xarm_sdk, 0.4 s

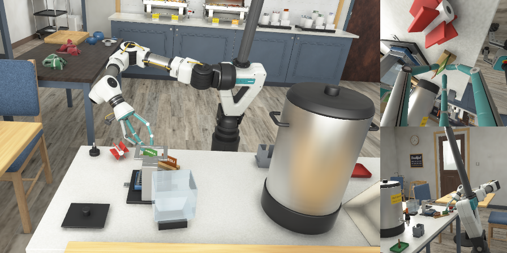R 418 -478 53, 44 54 -72, -78 63 0, 23, tips 0 -20 199, 11 6 199, -17 13 202. Base. Camera 1513 -507 700, -88 17 -45, 15 99 8
arm.set_servo_cartesian([418.0, -478.4, 53.3, -179.9, 43.9, -129.1])
arm.set_gripper_position(112)
arm.move_thumb(0.0, -19.7, 199.4)
arm.move_index(11.1, 6.1, 199.0)
arm.move_middle(-17.1, 12.8, 201.8)
base.move(0.0, 0.0, 0.0)

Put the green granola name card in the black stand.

arm.set_servo_cartesian([418.4, -478.0, 49.7, -179.8, 43.9, -129.1])
arm.set_gripper_position(82)
arm.move_thumb(0.0, -16.7, 199.4)
arm.move_index(9.1, 5.1, 200.0)
arm.move_middle(-11.1, 5.8, 199.8)
